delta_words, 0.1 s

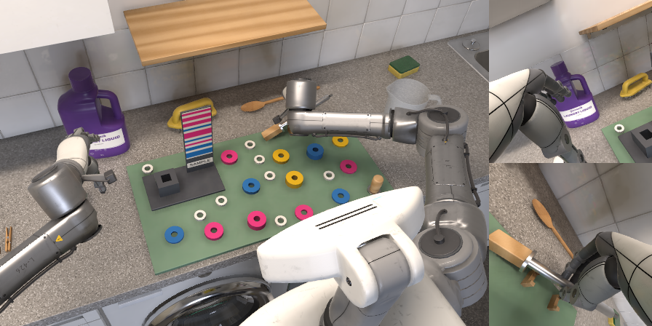R 195 963 997, 41 89 16, -36 -1 93, 11, tips 16 38 134, 25 64 135, 7 64 135, -11 45 61. L -310 809 661, 13 91 40, 34 34 -88, 104, tips 9 10 133, 25 -112 135, 6 -113 135, -11 -113 131. Camera 1054, 2 77 64, 100 -3 0

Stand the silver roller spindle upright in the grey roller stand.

R left 16 up 19 near 3 tipaway 4 ccw 2 tipright 9 close 11t501520493i499490497m499490496r500502499 L right 0 tipaway 0m500500500
